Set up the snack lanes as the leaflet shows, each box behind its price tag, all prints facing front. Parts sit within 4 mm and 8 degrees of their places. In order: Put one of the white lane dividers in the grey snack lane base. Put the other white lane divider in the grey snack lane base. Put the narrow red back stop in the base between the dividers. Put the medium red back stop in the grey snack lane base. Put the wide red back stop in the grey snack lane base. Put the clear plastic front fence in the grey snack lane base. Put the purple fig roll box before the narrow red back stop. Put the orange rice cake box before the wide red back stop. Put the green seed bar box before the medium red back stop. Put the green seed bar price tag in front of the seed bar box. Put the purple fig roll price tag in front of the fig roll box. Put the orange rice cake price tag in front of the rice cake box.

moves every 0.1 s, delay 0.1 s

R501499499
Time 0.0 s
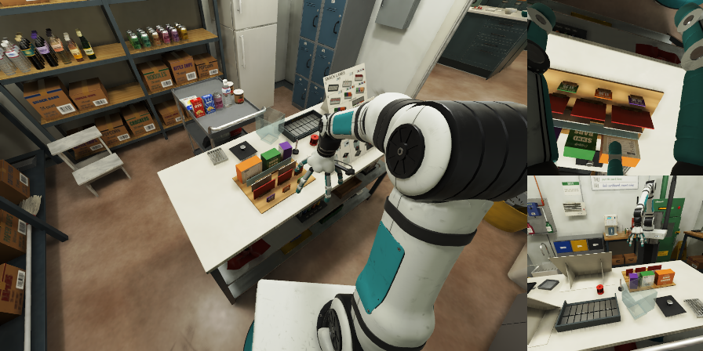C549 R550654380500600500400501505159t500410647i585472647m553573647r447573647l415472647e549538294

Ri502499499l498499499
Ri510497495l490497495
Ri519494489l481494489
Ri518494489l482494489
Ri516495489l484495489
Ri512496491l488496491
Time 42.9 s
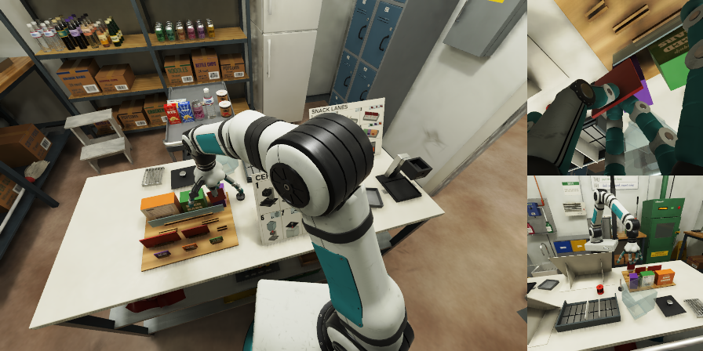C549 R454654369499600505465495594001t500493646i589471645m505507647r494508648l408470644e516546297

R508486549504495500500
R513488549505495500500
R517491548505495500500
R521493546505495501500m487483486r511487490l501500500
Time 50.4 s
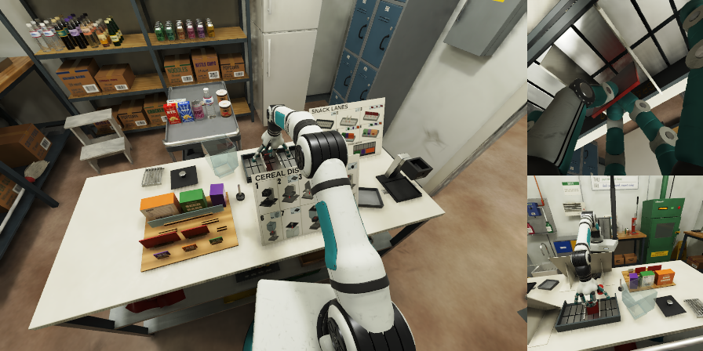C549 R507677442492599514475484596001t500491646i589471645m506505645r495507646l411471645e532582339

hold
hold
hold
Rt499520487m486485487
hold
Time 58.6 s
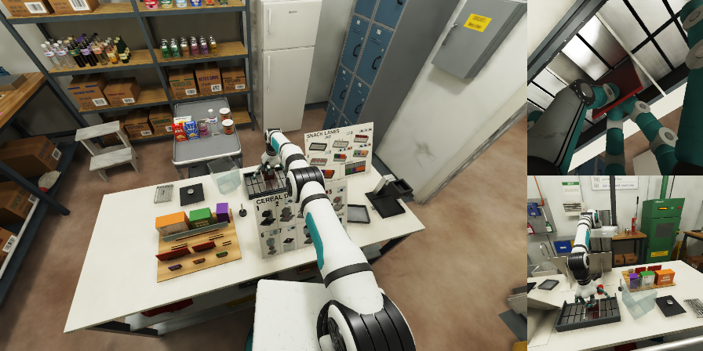C549 R507713442495600499481500598001t500493645i589471645m505507646r494508647l411471645e530619347

hold
hold
hold
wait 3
R501499497
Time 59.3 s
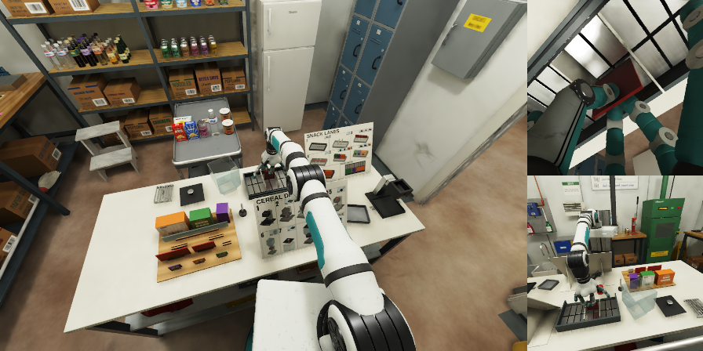C549 R507712442495600499481500598001t500493645i589471645m505507646r494507647l411471645e530618347

hold
hold
hold
hold
R501498498
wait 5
R502498498e500508500
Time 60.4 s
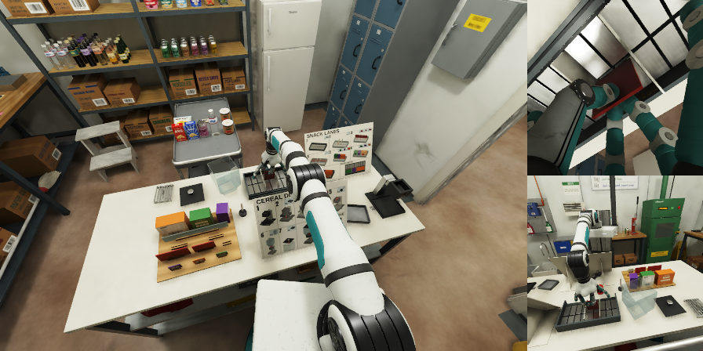C549 R507712442495600499481500598001t500493645i589471645m505507646r494508647l411471645e530618347

Re500509500
R501498498500500500500e500509499
Re500509499
Re500511499
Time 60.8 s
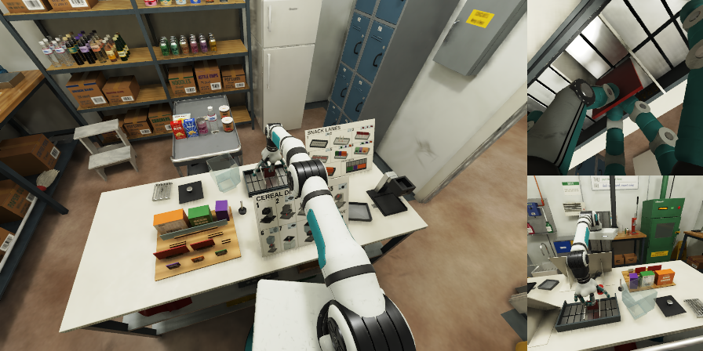C549 R507705442495600499481500598001t500493645i589471645m505507646r494507647l411471645e530612347

Re500511499
Re500511499
Re500511499
R501499499e500511500
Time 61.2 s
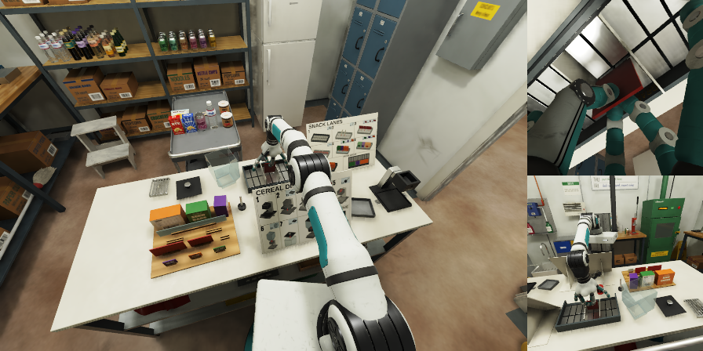C549 R507694442495600499481500598001t500493645i589471645m505507646r494507647l411471645e531605346

Re500510500
R501500498e500509500
hold
hold
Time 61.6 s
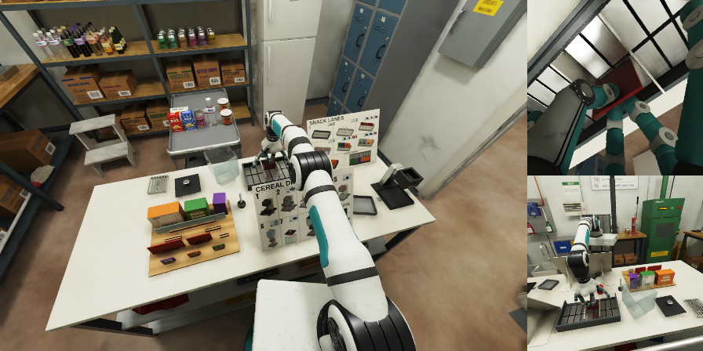C549 R507690442495600498481501598001t500493645i589471645m505507646r494507647l411471645e531603346

hold
hold
hold
R502499498501499500500
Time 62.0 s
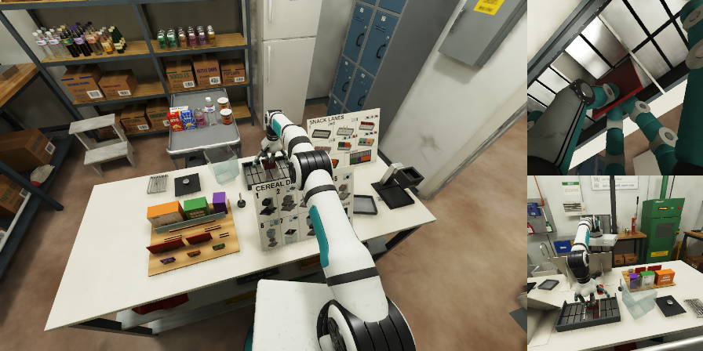C549 R507690442495600498481501598001t500493645i589471645m505507646r494507647l411471645e531603346

R502499497502499501500t500518488m489486489r511485489
R502499496504498501500
R502499495507497501500
R502499493509496502500
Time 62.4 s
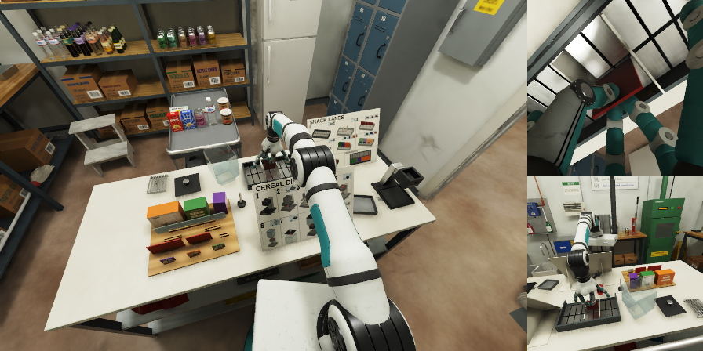C549 R507690441494600503479496598001t500493646i589471645m505507646r494508647l411471645e531598345

R503499491511495502500
R504500490513494502500
R504500490514494503500
R504500490514494503500
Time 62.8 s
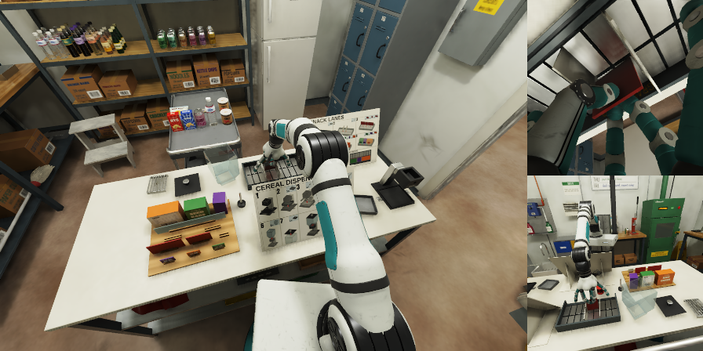C549 R508691438489597522471475592001t500493646i589471645m505507647r494508647l411471645e533579337

R504500491512494502500
R502500493510495502500
R502499495508497502500
R502499496505498501500
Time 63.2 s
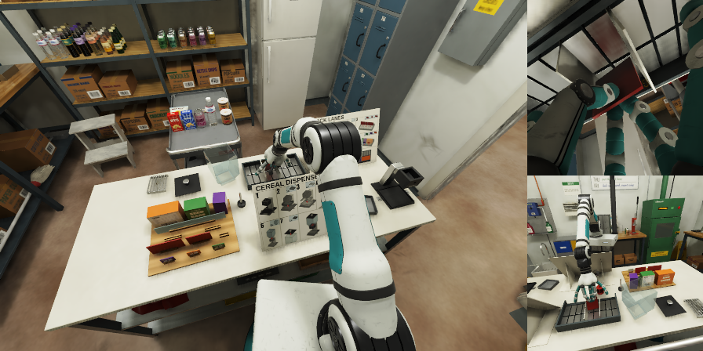C549 R508691436484592535465461585001t500493646i589471645m505507647r494508647l411471645e534573334

R502499497503499501500
R502502496503503502500
R502505496504507504500
R501506496504509506500
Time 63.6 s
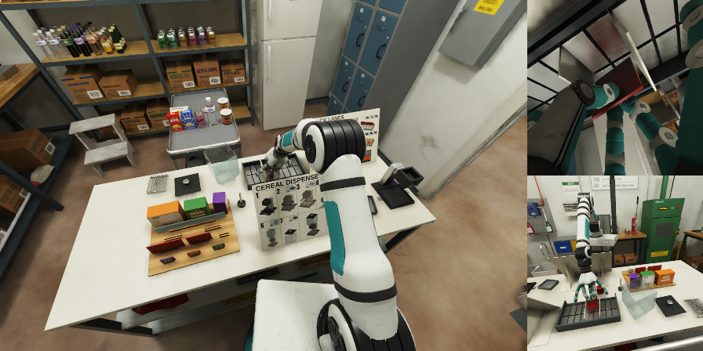C549 R509692435483590541468456584001t500493646i589471645m505507647r494508647l411471645e535570332

R501505496504508506500
R502502497503505503500
hold
hold
